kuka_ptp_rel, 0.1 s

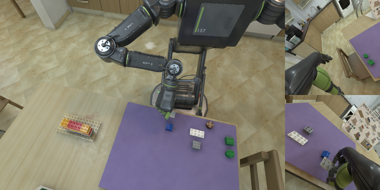R joints 62 49 -87 132 26 -90 92, 402 -161 53, 2 -1 -100, 99 -16 2, 11, tips 18 29 106, 18 65 108, 6 44 65, -10 42 58, -22 41 52. L joints 84 67 -54 120 74 -93 48, 446 286 304, 0 -1 -100, -100 0 0, 96, tips 15 12 123, 21 -106 124, 4 -106 125, -13 -107 122, -28 -104 102. Torso joints 359. Base. Camera 746 -232 738, -53 -7 -85, -11 99 -1

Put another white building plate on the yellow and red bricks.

R: PTP_REL {A1 0.95, A2 4.47, A3 0.23, A4 -0.45, A5 1.71, A6 4.44, A7 -2.57}
R: GRIP(0.0)
R: SET_middle({middle_x 0.0, middle_y 0.8, middle_z -1.6})
R: SET_ring({ring_x 0.8, ring_y 0.5, ring_z -1.1})
R: SET_little({little_x -0.2, little_y 0.5, little_z -1.1})
L: PTP_REL {A1 0.09, A2 -0.04, A3 0.03, A4 -0.09, A5 0.06, A6 -0.08, A7 -0.05}
